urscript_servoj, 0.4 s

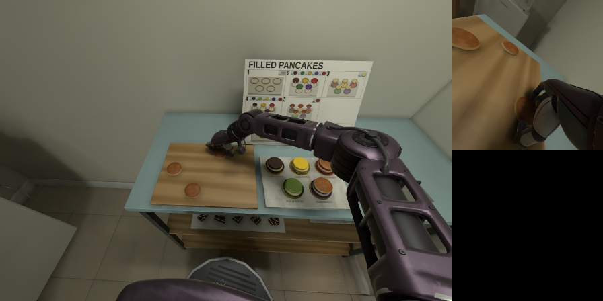R joints 83 7 -103 73 104 -41 -27, 494 149 11, 0 0 -100, 7 100 0, 27, tips 13 12 91, 13 67 91, 5 37 56, -8 34 50, -18 34 45. Torso joints 642. Base. Camera 125 20 508, 61 18 -78, 28 -96 0
servoj([1.4443, 0.1187, -1.7900, 1.2810, 1.8078, -0.7083, -0.4799])
rq_move(170)
set_thumb([0.013, 0.012, 0.091])
set_index([0.013, 0.067, 0.091])
set_middle([0.005, 0.037, 0.056])
set_ring([-0.008, 0.034, 0.050])
set_little([-0.018, 0.034, 0.045])
set_torso([0.642])
set_base([0.000, 0.000, 0.0000])

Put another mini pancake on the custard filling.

servoj([1.4668, 0.1254, -1.7791, 1.3007, 1.8094, -0.7244, -0.4610])
rq_move(221)
set_thumb([0.013, 0.018, 0.090])
set_index([0.013, 0.061, 0.090])
set_middle([0.005, 0.037, 0.055])
set_ring([-0.008, 0.035, 0.049])
